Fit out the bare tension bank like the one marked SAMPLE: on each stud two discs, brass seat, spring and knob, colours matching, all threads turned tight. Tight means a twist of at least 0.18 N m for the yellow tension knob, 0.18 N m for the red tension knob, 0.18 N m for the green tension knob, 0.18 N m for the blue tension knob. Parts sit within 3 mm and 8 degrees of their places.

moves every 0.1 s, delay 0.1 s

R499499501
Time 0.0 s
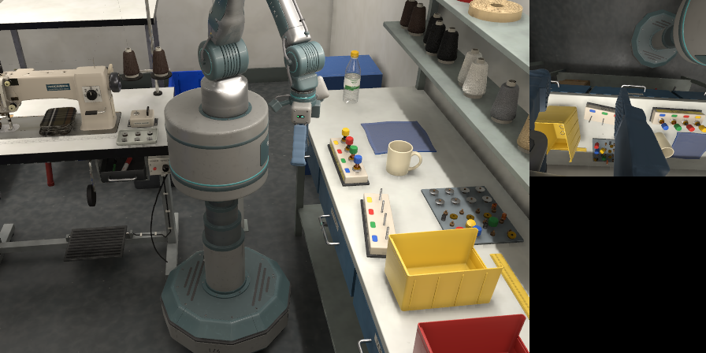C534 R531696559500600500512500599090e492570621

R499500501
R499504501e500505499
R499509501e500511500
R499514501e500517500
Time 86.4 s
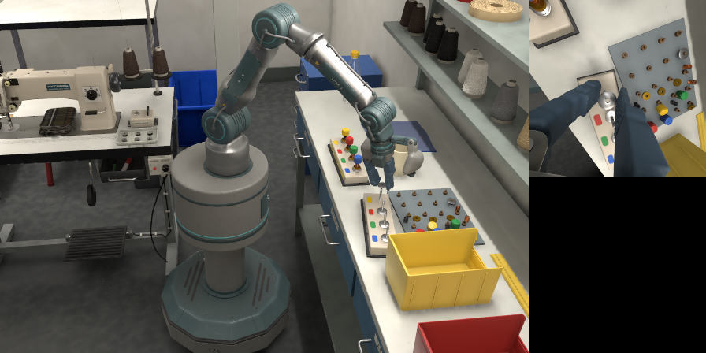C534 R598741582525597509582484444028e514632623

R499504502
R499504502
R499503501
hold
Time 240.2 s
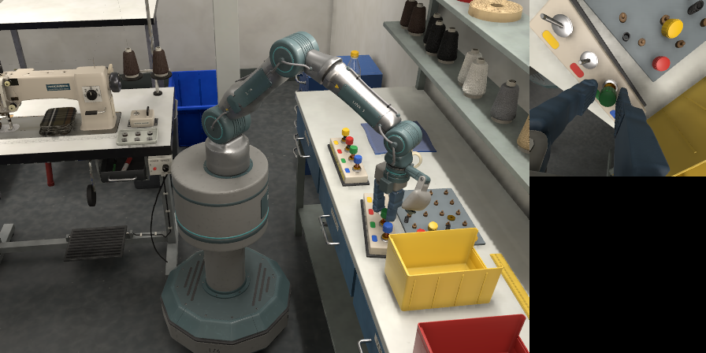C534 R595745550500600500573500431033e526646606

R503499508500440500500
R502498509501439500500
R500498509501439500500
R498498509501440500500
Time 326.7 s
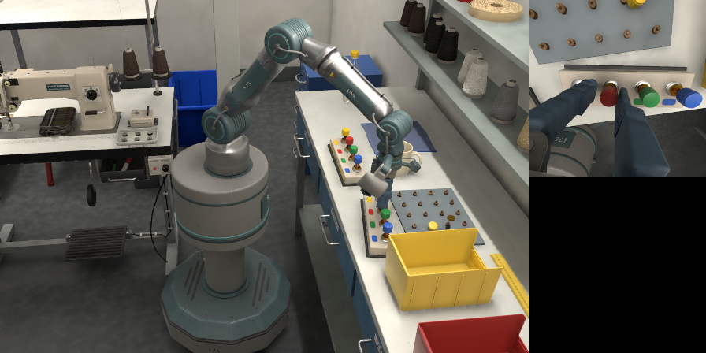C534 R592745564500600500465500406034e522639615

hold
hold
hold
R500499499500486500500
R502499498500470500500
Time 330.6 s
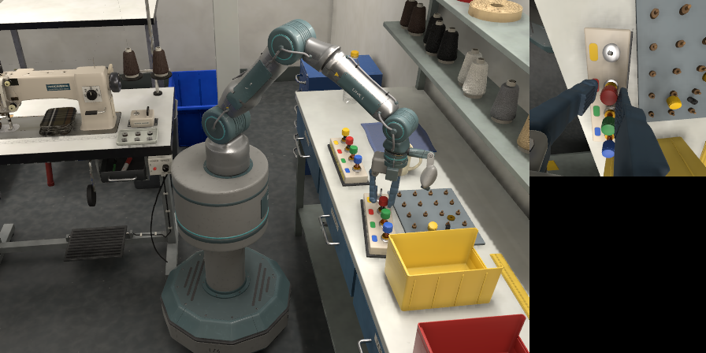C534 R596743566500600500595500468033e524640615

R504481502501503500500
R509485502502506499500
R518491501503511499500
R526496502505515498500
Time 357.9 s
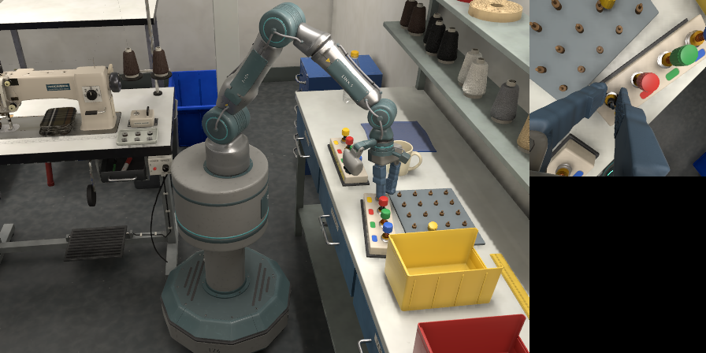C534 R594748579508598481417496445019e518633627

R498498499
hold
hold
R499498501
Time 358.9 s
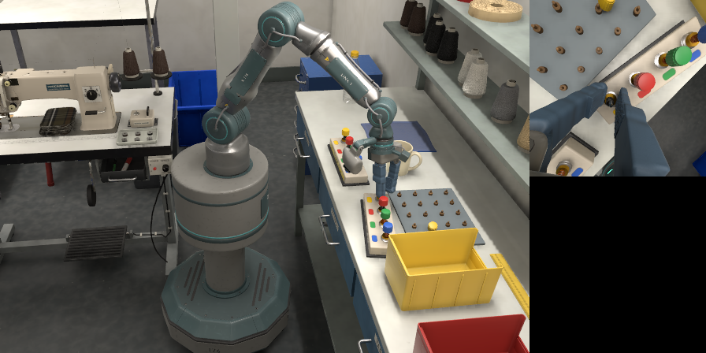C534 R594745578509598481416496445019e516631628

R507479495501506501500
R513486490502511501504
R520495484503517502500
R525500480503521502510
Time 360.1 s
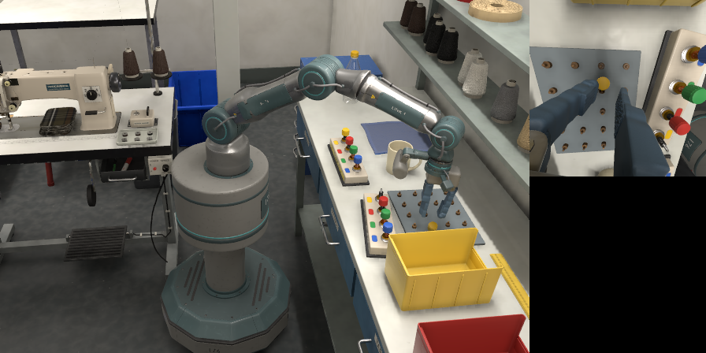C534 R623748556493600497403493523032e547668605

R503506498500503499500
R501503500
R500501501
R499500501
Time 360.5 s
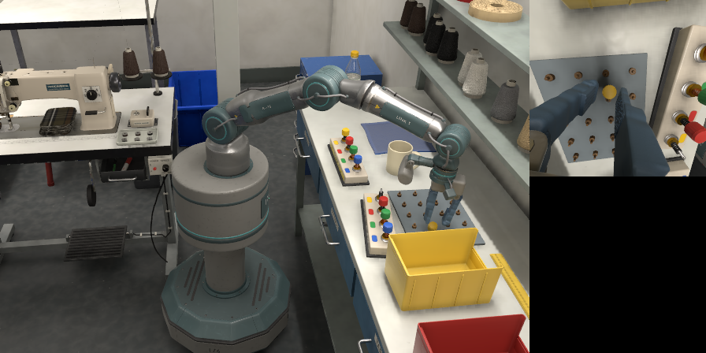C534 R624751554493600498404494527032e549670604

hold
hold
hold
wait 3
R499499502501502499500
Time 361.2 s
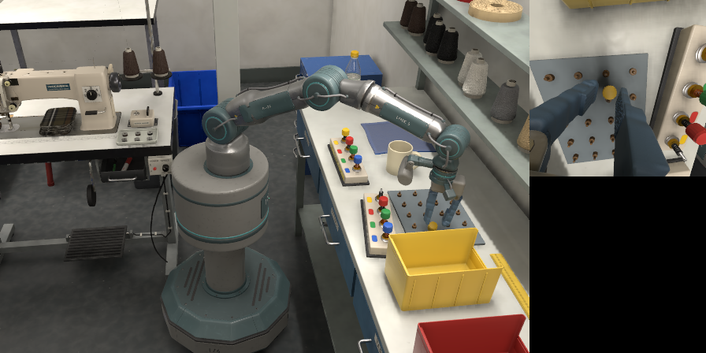C534 R624751554493600498404494527032e548670604

R499501502501504499500
R499502503502505499500
R499503504503505498500
R499504503502504498500
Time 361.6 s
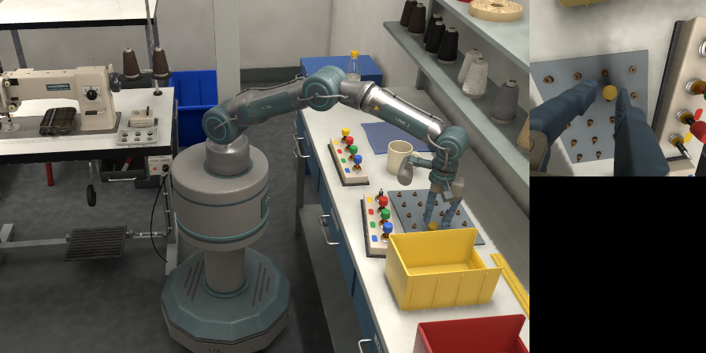C534 R624752555495600501406495533032e548670604

R499506502501503499500
R499509502
R499511502
R499510502
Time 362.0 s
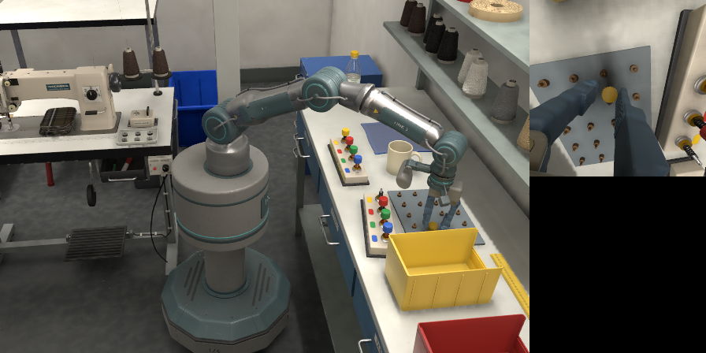C534 R624756556496600502407495536032e548671603

R499508501
R500504501
R500500500
hold
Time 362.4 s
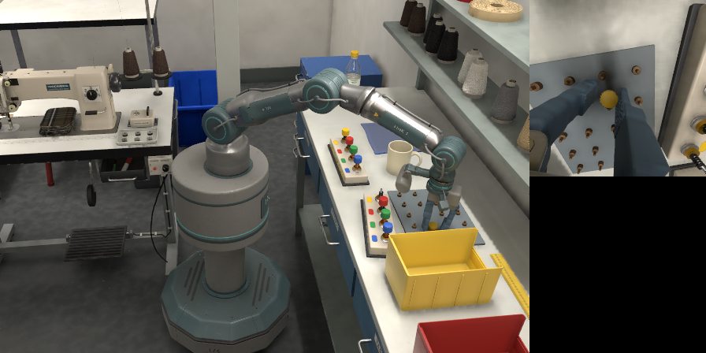C534 R625759556496600502407495536032e549672603

R500499501
hold
R500499501500500500485
R499498501
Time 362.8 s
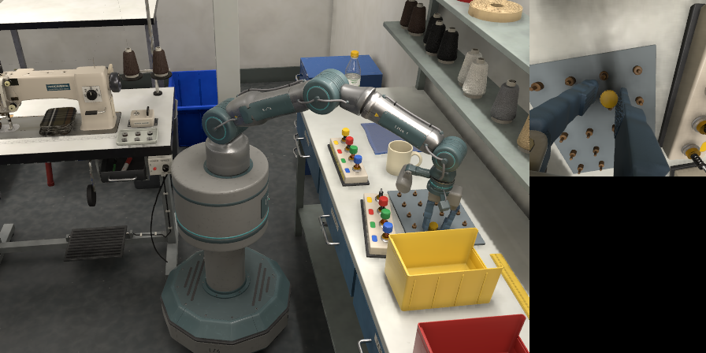C534 R625759556495600503407495536032e549672603

hold
hold
hold
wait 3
R499494501
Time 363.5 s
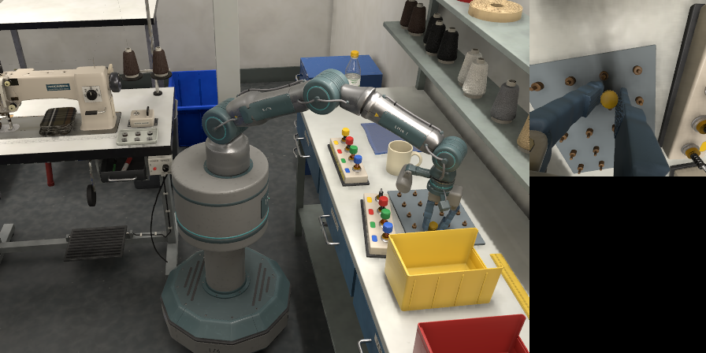C534 R625759556495600503407495536024e549672603

R499489501
R497481503
R493476506498501500500
R485473512495503501500
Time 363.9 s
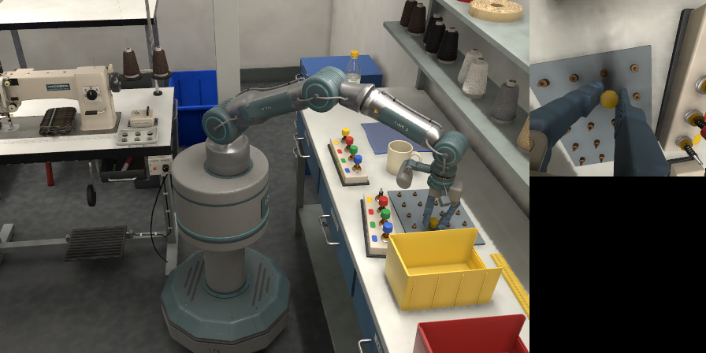C534 R624753556496600502407495536024e547668604

R477474520492504503500
R467474529488506504500
R459474535486508505500
R455476538485509506500
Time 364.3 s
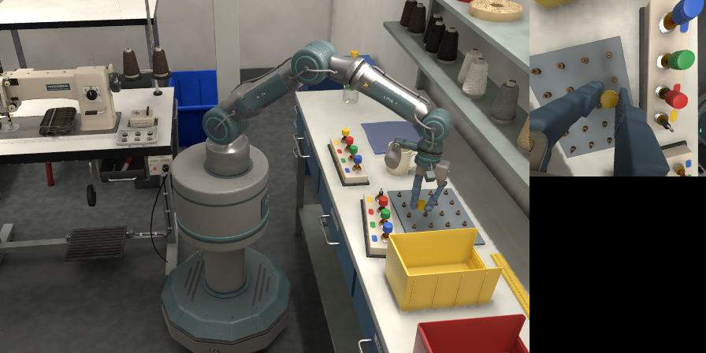C534 R611742567491599486411498545024e536648617

R455481536485508507500
R461488531487507507500
R468493525490506506500
R477500517493505505500
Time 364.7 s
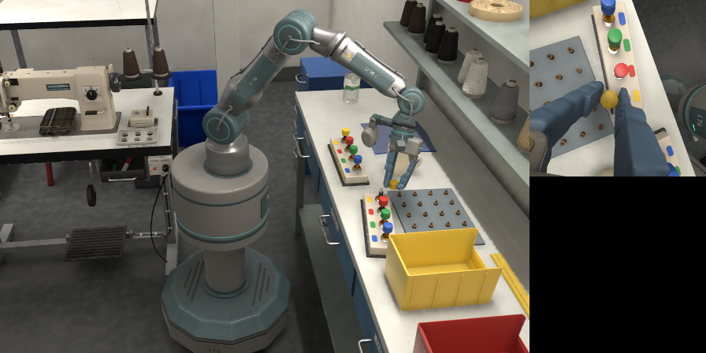C534 R594737580481593470416500554024e526637630

R486503511496503503500
R492505506498502502500
R497503503
R498502501
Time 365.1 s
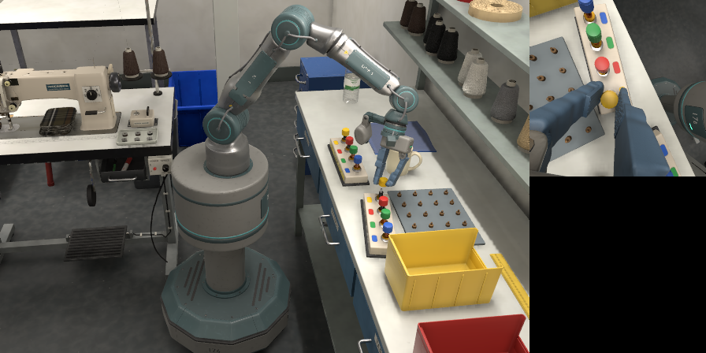C534 R590739583477591466417500556024e526636632

hold
R499500501
hold
hold
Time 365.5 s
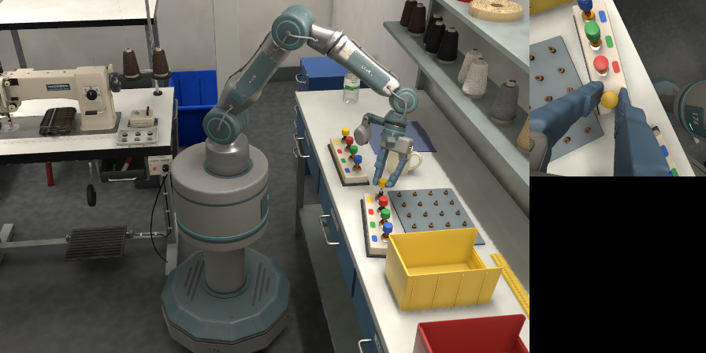C534 R590740583477591466417500556024e526636632

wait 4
R498501499
R497503499
R497504499
R498503500
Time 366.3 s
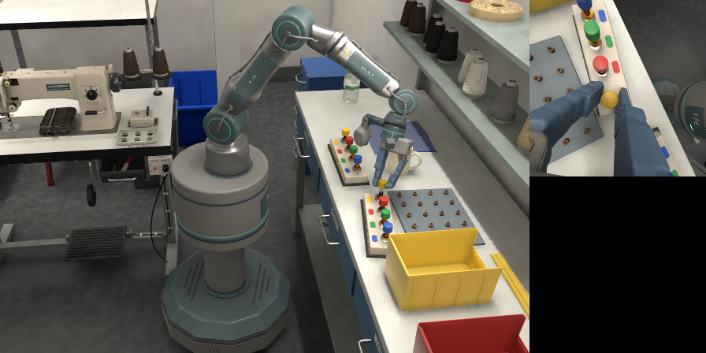C534 R590741582477591466417500556024e526636631

R499504500
R499505501
hold
hold
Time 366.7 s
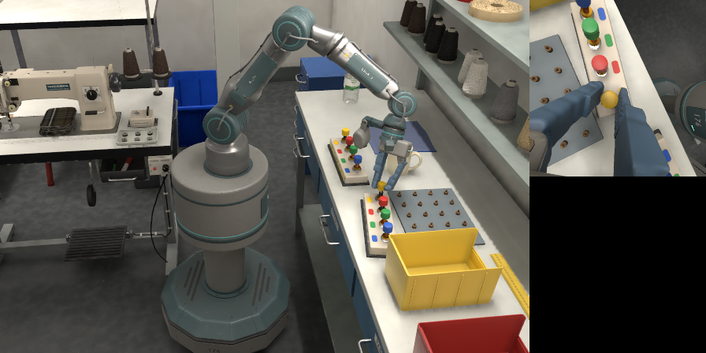C534 R590742582477591466418501557024e526636631

R499500501
R499498501
R499496501
R499495501
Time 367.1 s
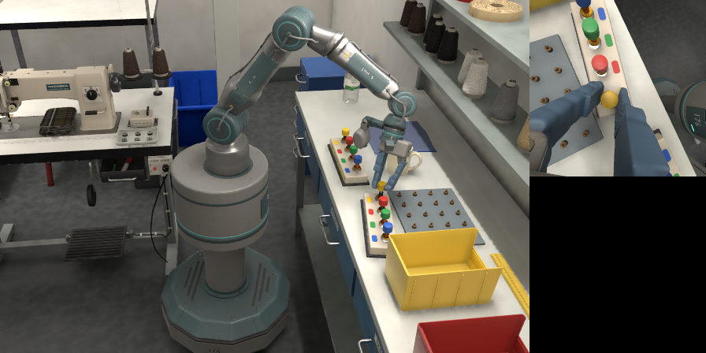C534 R590742582477591466417500556024e526636631

hold
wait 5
R499499501
R499501502
R500503502
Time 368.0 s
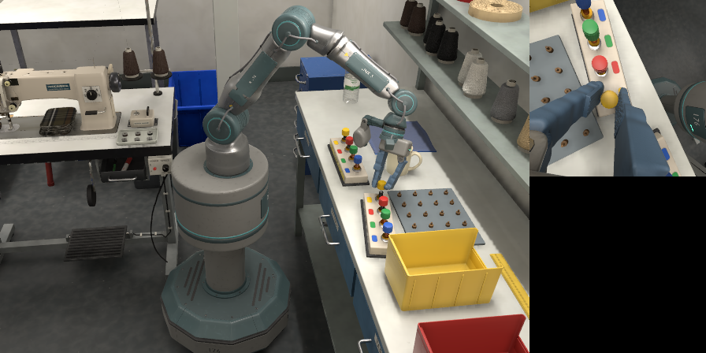C534 R590741582477591466417500557024e526636632

R500504501
R499503501
hold
hold
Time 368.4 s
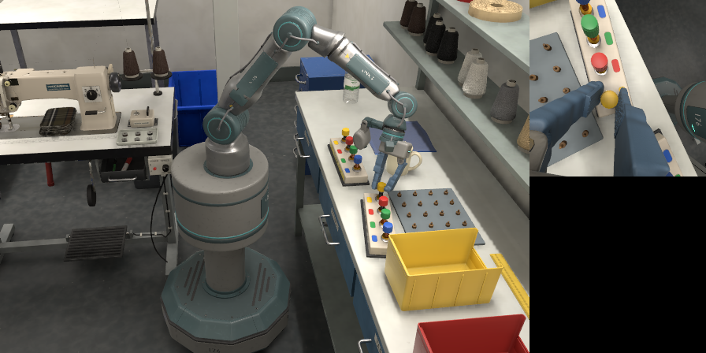C534 R590743583477591466418500557024e527637631

hold
R499501500
R499503500
hold
R499500501
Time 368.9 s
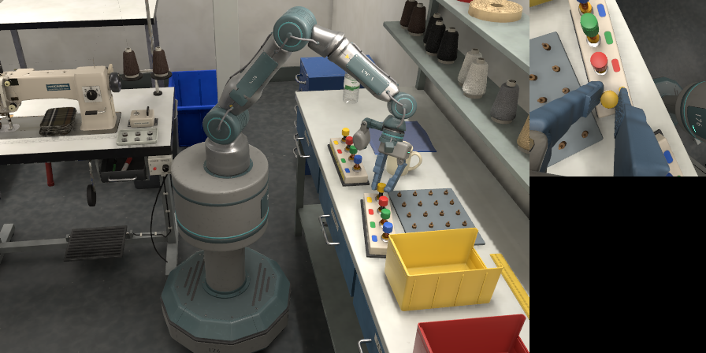C534 R590744582477591466417500556024e527637631

R499499501
hold
R499499501500500499512
hold
hold
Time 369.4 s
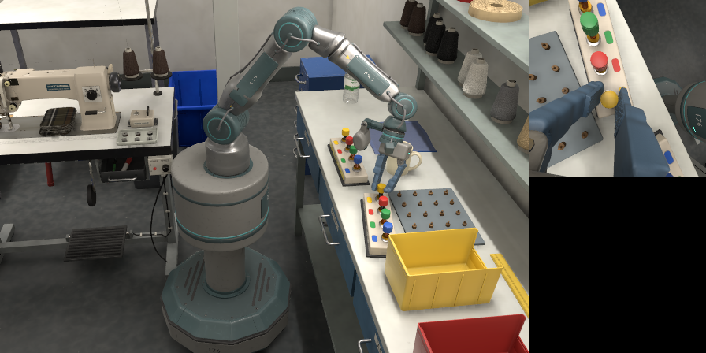C534 R590744583477592467418500557028e527637631

R499499501499500500500
hold
R498499502500500500500
R497498503502500499500
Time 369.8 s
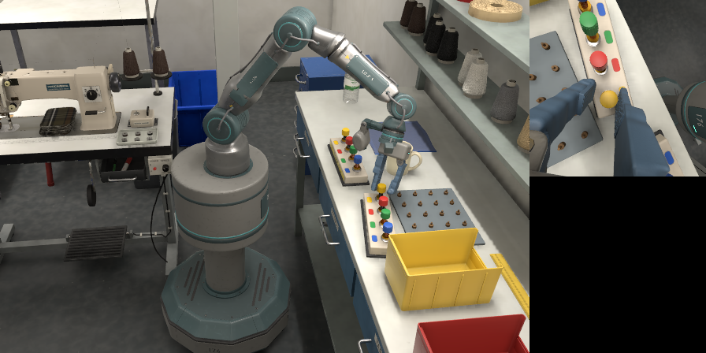C534 R590744583477591466418500557036e527637631

R497499503506500496500
R499499502510500493500
R500500502515500489500
R501500503519500487500
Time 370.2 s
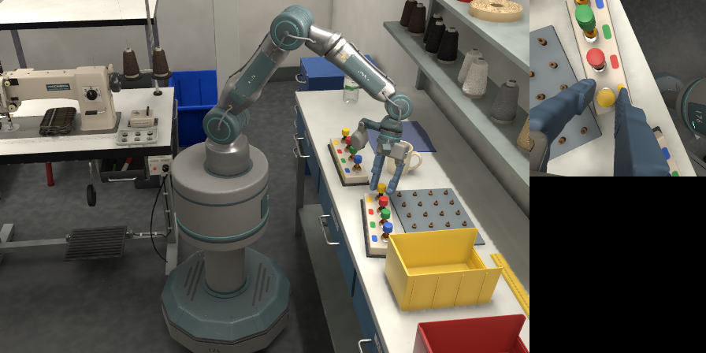C534 R589744584483596476418500557036e522635629

R501499503517500488500
R502498503513500490500
R502498502508500494500
R502499499504500497478
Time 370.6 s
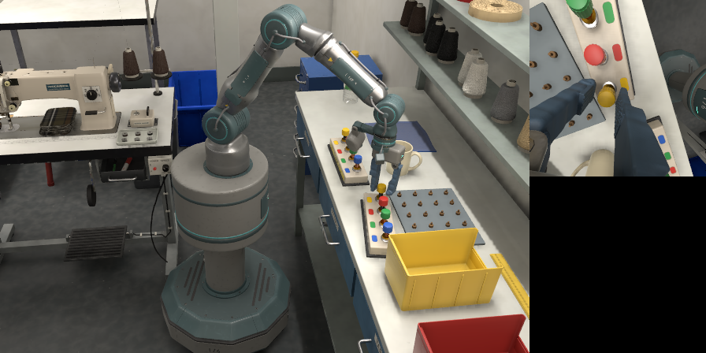C534 R590744584499600498418500557036e518633625

hold
hold
hold
hold
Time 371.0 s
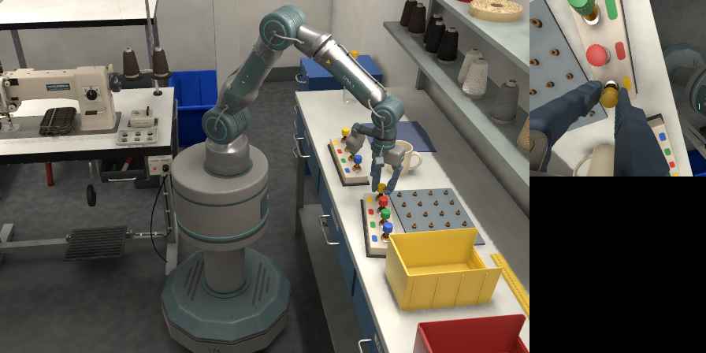C534 R591745584500600500417500556024e518634625

hold
hold
hold
R500498503500515500500
R502498504499532500500
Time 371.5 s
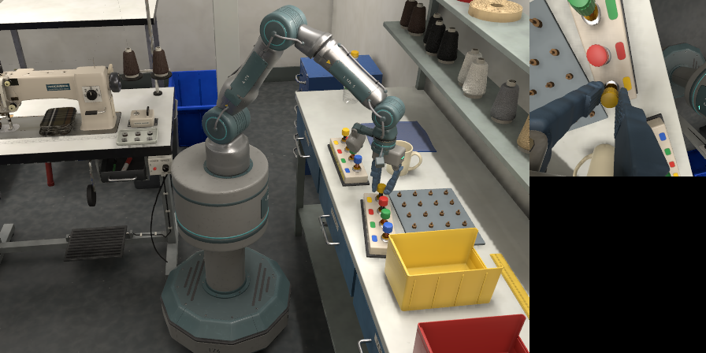C534 R591745584500600500422500562023e519634625

R503498504499546499500
R505498504499554499500
R506498503500558499500
R506498501499558499500
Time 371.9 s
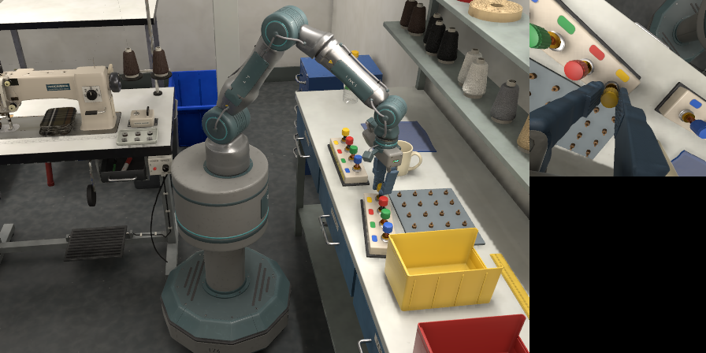C534 R593745585499600500485500599023e520634625

R506498500499558499500
R506498498499559499500
R505498497499559499500
R504498496499558499500
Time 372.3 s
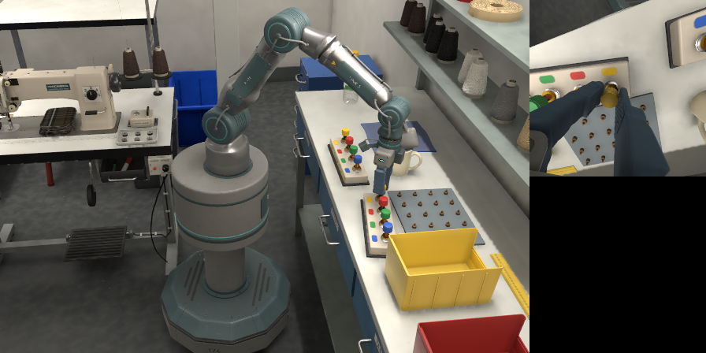C534 R595745585499600501565500576023e522636624

R503498495498558499500
R502498494498559499500
R501498493498559500500
R499498493499559500500
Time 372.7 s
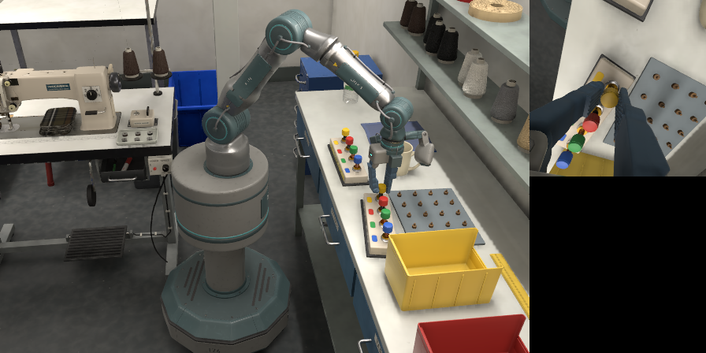C534 R597745583500600501600500501023e523637623

R498498493498558500500
R496498494498558500500
R495498495499559500500
R494498495499559500500
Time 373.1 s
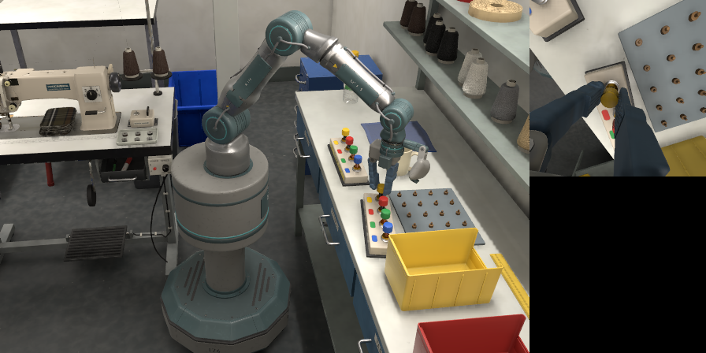C534 R596745580500600501567501425023e522637622

R493498497498558500500
R492498498499557500510
R493498499499550500500
R494498500499540501500
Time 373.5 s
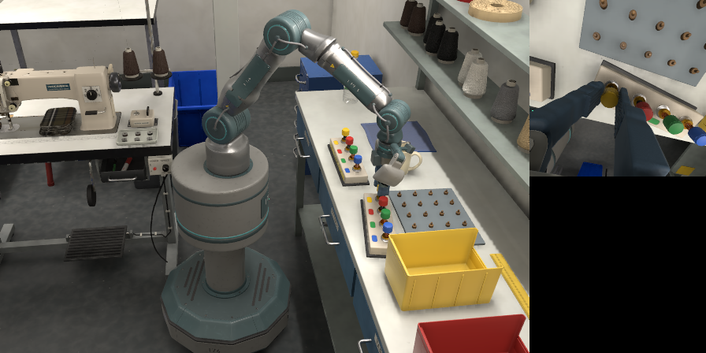C534 R593745579501600501492501400034e521636622

R496499501499524501500
hold
hold
R500498501
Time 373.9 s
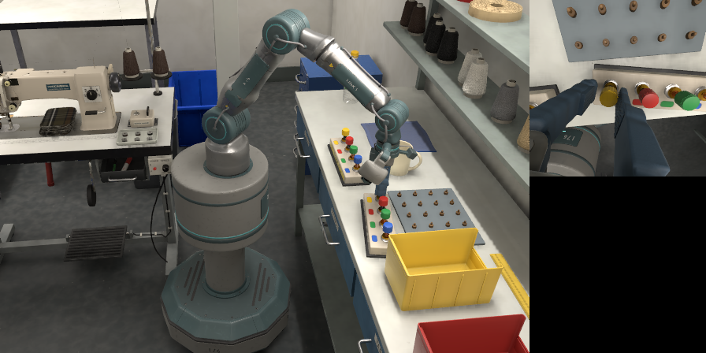C534 R593745579500600500471500404033e520636622

hold
hold
hold
R500499499500484500500
R502499498500467500500
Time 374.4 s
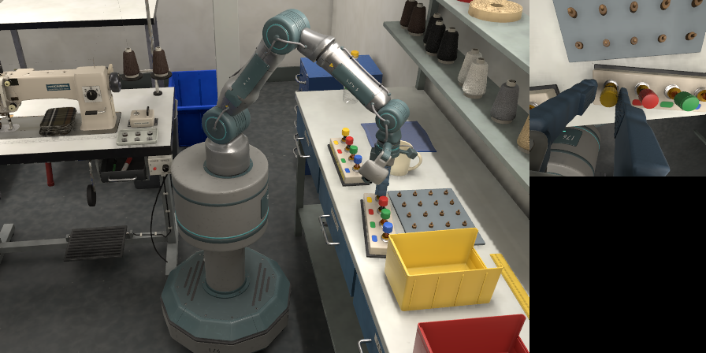C534 R593745579500600500473500404033e521636622

R505499499500453500500
R506498501500445500500
R507498504500441500500
R506499506500440500500
